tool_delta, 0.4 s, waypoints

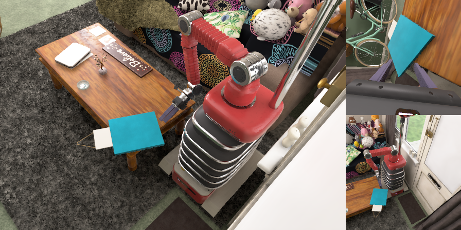R 37 1383 1009, -66 55 -51, 33 82 46, 77. Camera 1871, 5 80 60, 100 -7 0

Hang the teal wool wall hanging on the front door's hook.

R471496511531495512503
